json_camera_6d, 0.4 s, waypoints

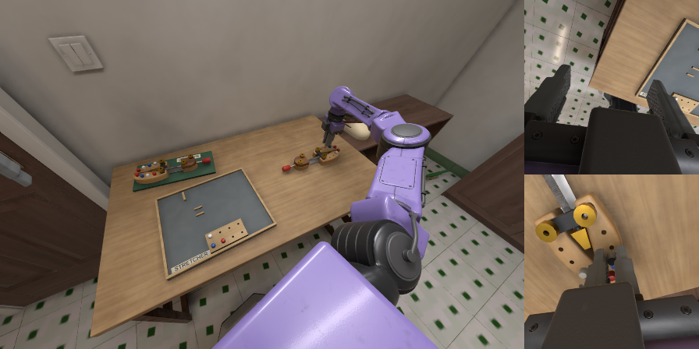R 309 -155 832, 0 66 75, -22 -73 65, 12. L -533 33 338, 0 66 75, 78 -47 41, 94. Base. Head -39 49. Camera 593, 0 -66 -75
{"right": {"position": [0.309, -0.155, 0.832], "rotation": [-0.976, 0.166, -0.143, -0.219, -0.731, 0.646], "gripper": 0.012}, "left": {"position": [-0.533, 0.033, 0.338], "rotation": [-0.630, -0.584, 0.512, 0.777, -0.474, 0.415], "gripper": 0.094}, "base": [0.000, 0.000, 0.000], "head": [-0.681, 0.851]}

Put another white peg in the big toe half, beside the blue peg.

{"right": {"position": [0.310, -0.148, 0.840], "rotation": [-0.976, 0.167, -0.143, -0.219, -0.730, 0.647], "gripper": 0.000}, "left": {"position": [-0.533, 0.033, 0.338], "rotation": [-0.630, -0.584, 0.512, 0.777, -0.474, 0.415], "gripper": 0.094}, "base": [0.000, 0.000, 0.000], "head": [-0.680, 0.851]}
